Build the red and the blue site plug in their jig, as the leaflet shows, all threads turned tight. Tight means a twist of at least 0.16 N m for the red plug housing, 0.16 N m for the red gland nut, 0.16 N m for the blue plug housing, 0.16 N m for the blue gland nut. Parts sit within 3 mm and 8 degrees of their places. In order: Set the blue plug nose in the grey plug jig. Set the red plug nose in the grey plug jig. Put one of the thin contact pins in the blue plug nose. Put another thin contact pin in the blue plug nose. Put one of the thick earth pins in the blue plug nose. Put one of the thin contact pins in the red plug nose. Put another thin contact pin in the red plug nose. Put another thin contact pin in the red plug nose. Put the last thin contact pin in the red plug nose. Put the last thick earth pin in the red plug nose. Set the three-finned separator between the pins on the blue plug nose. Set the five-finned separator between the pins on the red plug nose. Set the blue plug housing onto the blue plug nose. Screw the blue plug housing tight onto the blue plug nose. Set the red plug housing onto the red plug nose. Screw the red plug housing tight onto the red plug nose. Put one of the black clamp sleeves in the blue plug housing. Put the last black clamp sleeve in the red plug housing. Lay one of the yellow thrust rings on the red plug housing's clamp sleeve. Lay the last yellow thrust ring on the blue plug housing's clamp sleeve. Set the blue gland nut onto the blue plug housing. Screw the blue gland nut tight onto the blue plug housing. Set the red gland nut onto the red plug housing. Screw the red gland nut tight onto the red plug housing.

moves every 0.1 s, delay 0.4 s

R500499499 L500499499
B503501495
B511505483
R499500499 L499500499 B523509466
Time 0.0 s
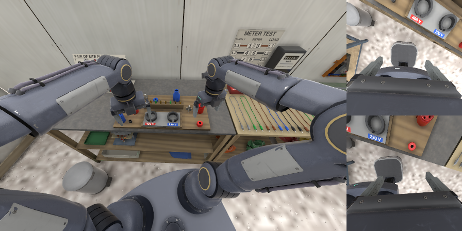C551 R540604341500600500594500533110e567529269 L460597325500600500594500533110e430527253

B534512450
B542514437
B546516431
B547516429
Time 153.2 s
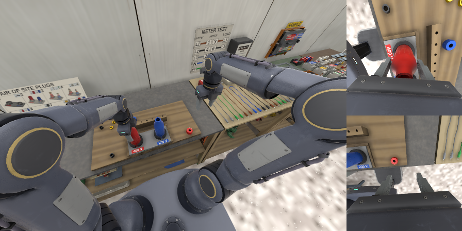C551 R539605351500600500594500534063e566529279 L444633328500600500490500600066e447529263

L499501499500512500490
L500502499500526500500
L500502499500542500500
L500502499500553500500
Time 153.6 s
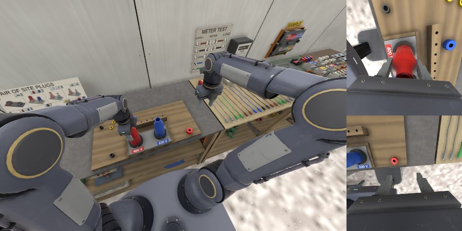C551 R539605351500600500594500534063e566529279 L444633328500600500491500600058e447529263

L499501499500558500500
L499501499500559500500
L499501498500560500500
L500501498500558501500
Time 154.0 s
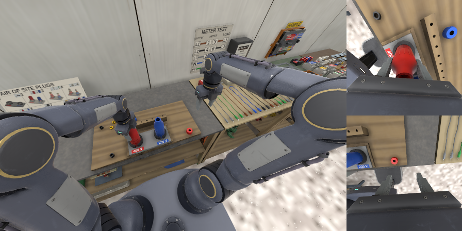C551 R539605351500600500594500534063e566529280 L444633328500600500534500594058e441529264

L500501499500560501500
L499501499500559500500
L499501499500558500500e489503501
L499501499501558501500
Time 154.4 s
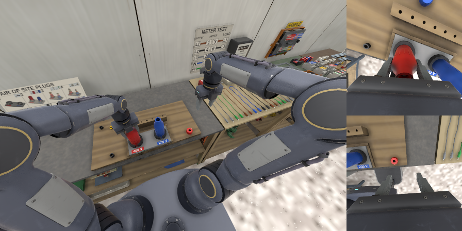C551 R539605351500600500594500534063e566529280 L444633328500600500592500538058e434530264

L499501499501559501500
L499501499501560501500
L499501499501559501500
L499500499501559501500
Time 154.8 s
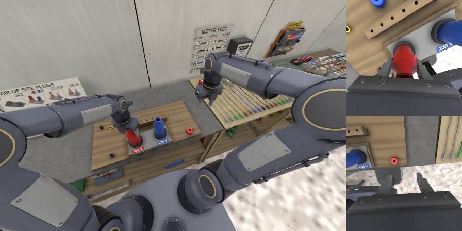C551 R539605351500600500594500534063e566529279 L444633328500600500591500459058e429531264

L499500499501558500500
L499500499501559500500
L499500499501559500500
L500500499501551501500
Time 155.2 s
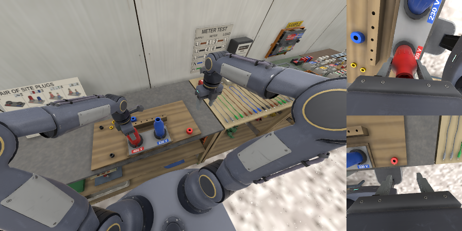C551 R539605351500600500594500534063e566529279 L444633328500600500530500405058e423533265

L500500499501539500500
L499500499501531500500
L499500499500527500500
L499500499500522500500
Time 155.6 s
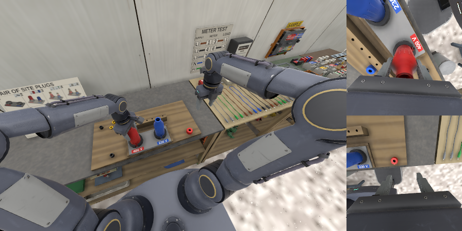C551 R539605351500600500594500534063e566529279 L444633327500600500444500417058e418534265

L500500499500512500500
L500500498
hold
hold
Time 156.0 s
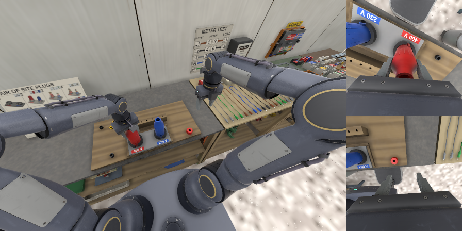C551 R539605351500600500594500534063e566529279 L444633328500600500419500442058e416535266

L500500497500502500510
L500500497500502500509
hold
hold
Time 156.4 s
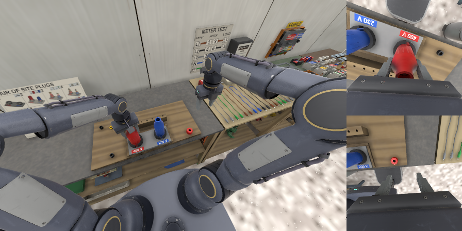C551 R539605351500600500594500534063e566529279 L444633328500600500416500446058e416535266

hold
hold
hold
hold
L500487499
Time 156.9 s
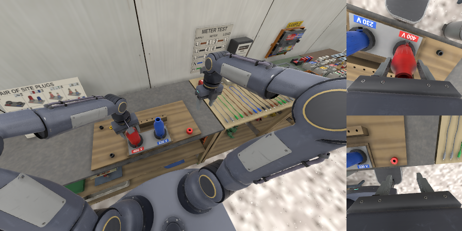C551 R539605351500600500594500534063e566529279 L444633327500600500415500447067e416535265

L500473499
L500462499
L500460498500499500469
L498464498500494500500
L495472496500487500500
L487483491500478500500
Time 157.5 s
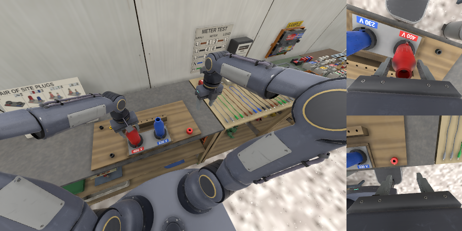C551 R539605351500600500594500534063e566529279 L444626327500600500415500447067e416534261

L479490485500471500500
L472498481500465500500
L470506479500462500500
L469513479500460500500
